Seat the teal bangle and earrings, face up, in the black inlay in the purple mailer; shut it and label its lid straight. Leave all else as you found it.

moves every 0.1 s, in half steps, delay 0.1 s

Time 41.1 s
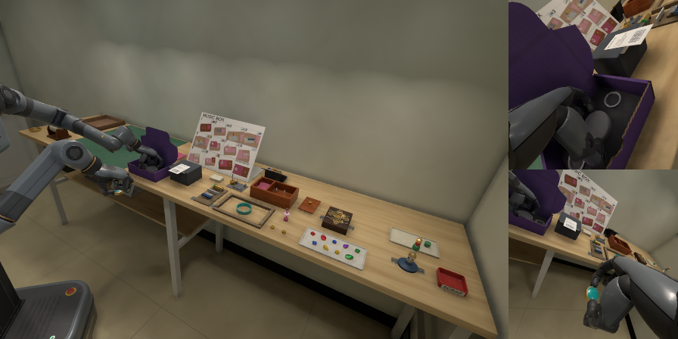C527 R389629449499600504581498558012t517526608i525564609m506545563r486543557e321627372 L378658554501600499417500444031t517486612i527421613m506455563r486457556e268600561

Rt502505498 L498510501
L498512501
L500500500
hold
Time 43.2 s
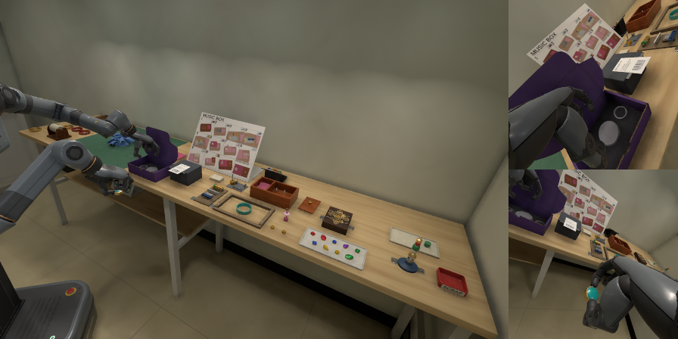C527 R389629449499600504581498558012t518526608i525564609m506545563r486543557e321627372 L375635549502600499418501443036t517490614i527418616m506456573r487459565e267592565

L500500500
hold
L501494497
L507466484492492491500
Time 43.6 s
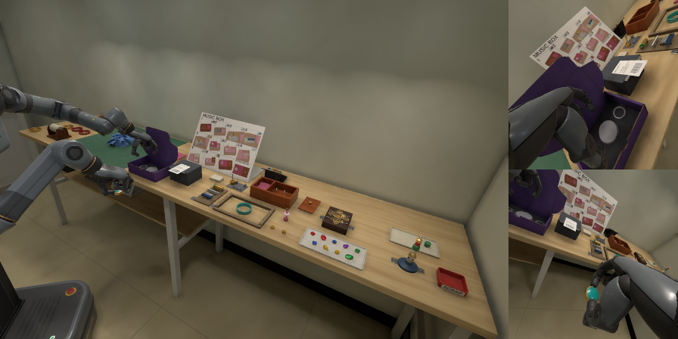C527 R389629449499600504581498558012t518526608i525564609m506545563r486543557e321627372 L375635549501600499418500443037t517490614i527417616m506456574r487460566e267591565

L515436473486484483500
L517422469482480480500
L516422472481480479500
L516422479483480478500
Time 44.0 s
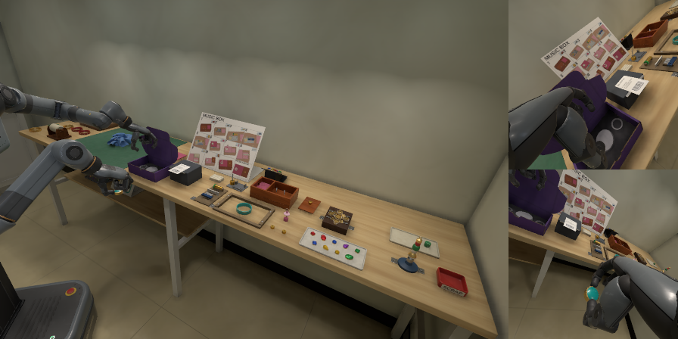C527 R389629449499600504581498558012t518526608i525564609m506545563r486543557e321627372 L378621543514598488425503434037t517490614i527417616m506456574r487460566e269592565

L512422489483480478500
L510422501483480478500e503496501
L508424514483480478500
L506424527481480479500
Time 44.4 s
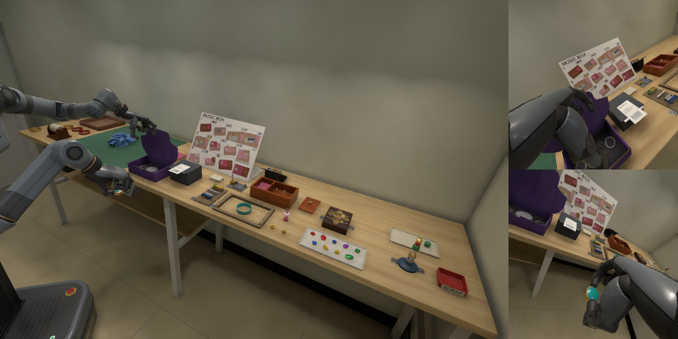C527 R389629449499600504581498558012t518526608i525564609m506545563r486543557e321627372 L381604541533592479437505422037t517490614i527417616m506456574r487460566e269592564

L506426534481480479500
L504424539483480478500
L502430536484480479500
L501456522490488487500
